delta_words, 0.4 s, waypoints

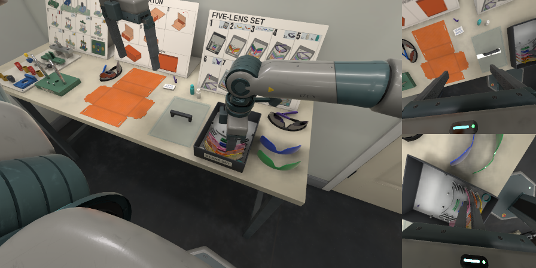R 93 495 352, 0 100 0, -11 0 -99, 11. L -192 306 551, 0 100 0, 85 0 -52, 128. Base. Camera 526, 0 77 64, 100 0 0

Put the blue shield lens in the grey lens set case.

R up 6 tipaway 0 open 5 L right 0 tipaway 0 B500500500
